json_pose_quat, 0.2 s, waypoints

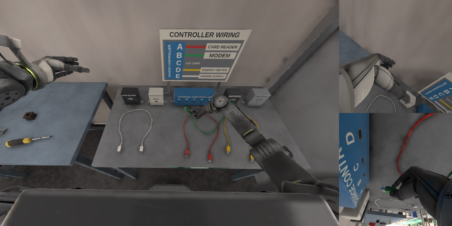R 568 -108 65, 35 93 -12, -28 -2 -96, 1, tips 10 30 105, 14 50 106, 6 38 53, -9 35 47, -18 35 43. L 468 294 432, 62 -64 -45, -67 -73 11, 81, tips 13 10 103, 18 -89 104, 3 -89 105, -11 -90 102, -24 -88 86. Base. Camera 125 2 663, 57 1 -82, 2 -100 0
{"right": {"position": [0.568, -0.108, 0.065], "rotation": [0.663, -0.712, 0.229, -0.032], "gripper": 0.001, "thumb": [0.010, 0.030, 0.105], "index": [0.014, 0.050, 0.106], "middle": [0.006, 0.038, 0.053], "ring": [-0.009, 0.035, 0.047], "little": [-0.018, 0.035, 0.043]}, "left": {"position": [0.468, 0.294, 0.432], "rotation": [0.234, 0.803, -0.281, 0.471], "gripper": 0.081, "thumb": [0.013, 0.010, 0.103], "index": [0.018, -0.089, 0.104], "middle": [0.003, -0.089, 0.105], "ring": [-0.011, -0.090, 0.102], "little": [-0.024, -0.088, 0.086]}, "base": [0.000, 0.000, 0.000]}

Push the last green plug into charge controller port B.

{"right": {"position": [0.585, -0.112, 0.058], "rotation": [0.677, -0.660, 0.318, -0.070], "gripper": 0.000, "thumb": [0.016, 0.057, 0.092], "index": [0.018, 0.023, 0.092], "middle": [0.006, 0.037, 0.053], "ring": [-0.008, 0.035, 0.048], "little": [-0.018, 0.034, 0.043]}, "left": {"position": [0.468, 0.294, 0.431], "rotation": [0.234, 0.802, -0.282, 0.471]}, "base": [0.000, 0.000, 0.001]}
